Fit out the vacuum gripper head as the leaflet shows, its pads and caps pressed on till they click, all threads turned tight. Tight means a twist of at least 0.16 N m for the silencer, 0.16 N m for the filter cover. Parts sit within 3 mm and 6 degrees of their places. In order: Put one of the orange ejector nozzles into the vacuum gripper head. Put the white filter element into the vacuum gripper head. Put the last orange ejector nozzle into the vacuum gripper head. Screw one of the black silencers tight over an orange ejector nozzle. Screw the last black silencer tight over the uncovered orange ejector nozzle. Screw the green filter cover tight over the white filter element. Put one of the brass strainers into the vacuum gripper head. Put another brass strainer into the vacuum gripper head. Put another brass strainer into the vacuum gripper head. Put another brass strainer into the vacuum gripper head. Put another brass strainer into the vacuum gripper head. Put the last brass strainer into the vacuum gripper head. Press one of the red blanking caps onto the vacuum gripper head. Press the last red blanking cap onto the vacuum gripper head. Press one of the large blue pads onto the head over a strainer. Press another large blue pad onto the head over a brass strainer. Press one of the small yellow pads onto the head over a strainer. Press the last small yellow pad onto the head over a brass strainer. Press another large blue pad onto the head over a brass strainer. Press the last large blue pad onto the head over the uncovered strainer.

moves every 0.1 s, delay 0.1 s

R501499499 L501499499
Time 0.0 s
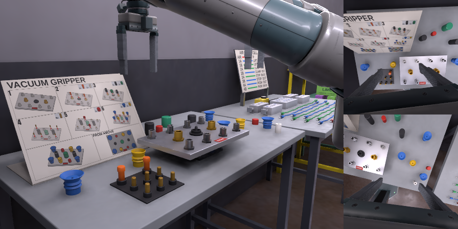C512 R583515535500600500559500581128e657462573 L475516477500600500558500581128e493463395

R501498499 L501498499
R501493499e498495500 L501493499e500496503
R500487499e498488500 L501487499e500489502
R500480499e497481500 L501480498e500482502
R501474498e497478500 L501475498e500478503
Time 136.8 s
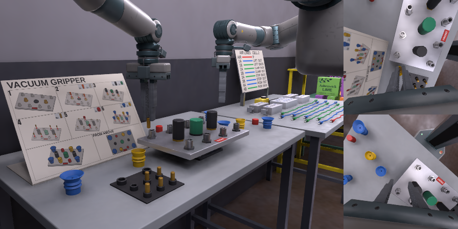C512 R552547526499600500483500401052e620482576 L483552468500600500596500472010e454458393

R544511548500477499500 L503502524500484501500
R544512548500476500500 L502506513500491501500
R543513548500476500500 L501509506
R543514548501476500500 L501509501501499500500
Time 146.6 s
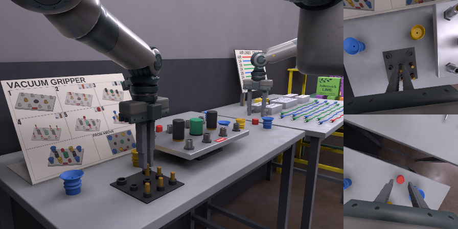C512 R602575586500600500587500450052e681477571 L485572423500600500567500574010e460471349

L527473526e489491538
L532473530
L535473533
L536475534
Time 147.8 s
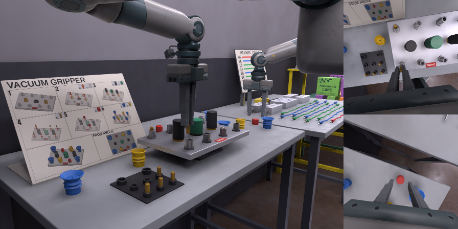C512 R602575586500600500587500450052e681476571 L513552451500600500567500574010e454466393

L500507499
R500498499 L500504498
hold
hold
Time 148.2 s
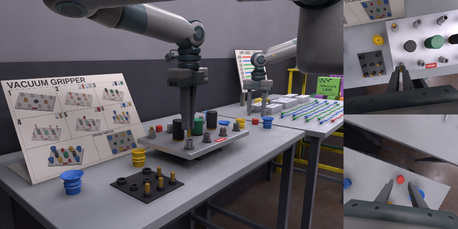C512 R602575586500600500587500450052e681476571 L513555451500600500567500574010e454469393

hold
L501500498
L501501497
L501503497
L500504498
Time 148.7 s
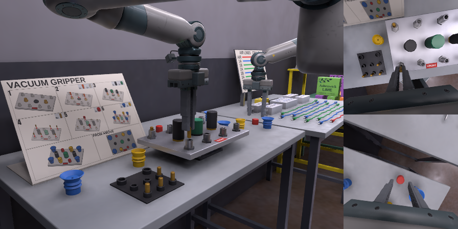C512 R602575586500600500587500450052e681476571 L513556451500600500567500574010e454469393

L500506499
L500506499
hold
hold
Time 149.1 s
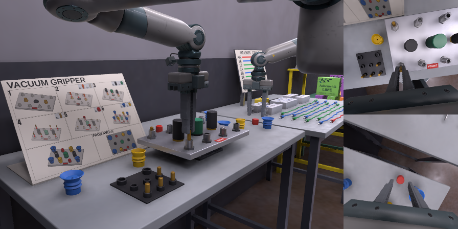C512 R602575586500600500587500450052e681476571 L513558451500600500567500574010e454470393

hold
L500504498
L501508498
L501511498
L500510499
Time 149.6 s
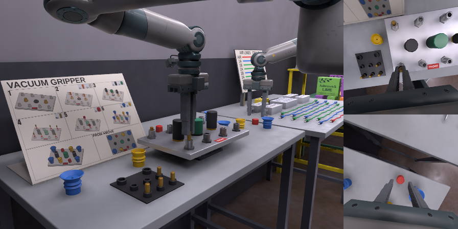C512 R602575586500600500587500450052e681476571 L513559451500600500567500574010e454472393

L500507499
L500504499
hold
hold
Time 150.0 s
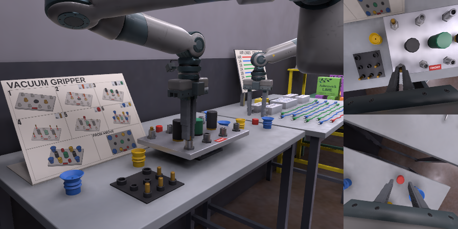C512 R602575586500600500587500450052e681476571 L513562451500600500567500574010e455474393

L500500499500500500516
hold
hold
hold
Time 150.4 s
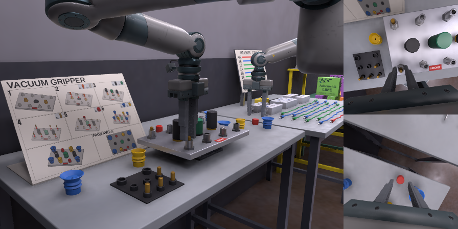C512 R602575586500600500587500450052e681476571 L513563451500600500567500574026e455474393

L501499498
L501495498
L500491498
L500490499
L499491498
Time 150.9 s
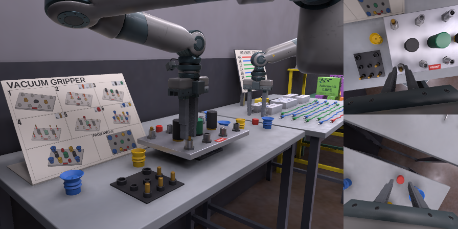C512 R602575586500600500587500450052e681476571 L513561451500600500567500574026e454473393

L495489493
L490486486
L483489477
L479495469500499500504e498491454
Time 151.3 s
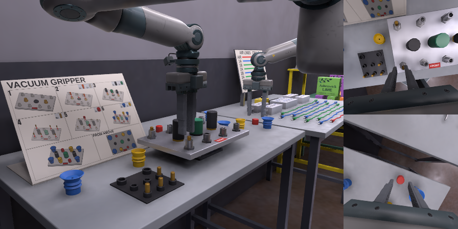C512 R602575586500600500587500450052e681476571 L511557448500600500567500574026e454471390

L475503461e501495444
L474510457e504498439
L474516455e508502437
L476519454e512505439
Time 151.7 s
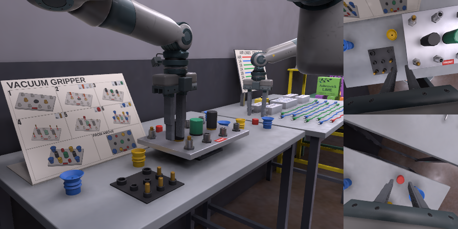C512 R602575586500600500587500450052e681476571 L502558435500600500567500575030e454468371

L479521455e514505442
L483521458e515505448
L487521465e513504461
L491520473
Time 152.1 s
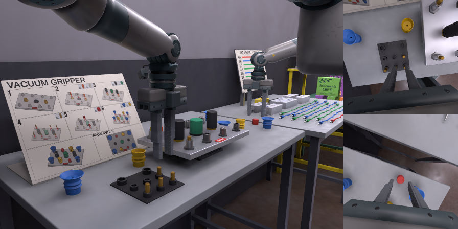C512 R602575586500600500587500450052e681476571 L495566420501600500567499575030e459470350

L495517484
L498513492
L500508497
hold
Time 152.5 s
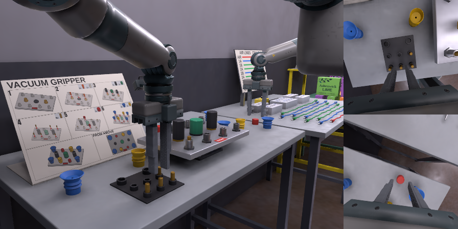C512 R602575586500600500587500450052e681477571 L493572414500600500567500575030e462472342

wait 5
L501499500
hold
hold
hold
